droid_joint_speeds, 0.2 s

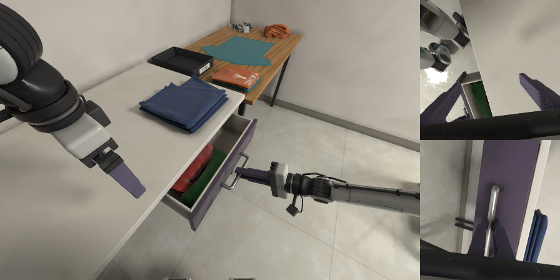R joints 56 55 -106 92 32 21 -64, 472 -112 729, 44 82 -37, 19 31 93, 14. L joints 97 57 -79 132 -78 97 39, 334 196 968, 6 -4 -100, 61 80 0, 128. Torso joints 316. Base. Head 0 49. Camera 147 -1 1283, 66 0 -75, 0 -100 0

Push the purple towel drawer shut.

[0.00, -0.24, 0.09, -0.12, 0.03, -0.14, 0.04, 0.99, 0.00, 0.00, 0.00, 0.00, 0.00, 0.00, 0.00, 0.00, 0.000, 0.001, 0.001, 0.00, 0.00, 0.00]
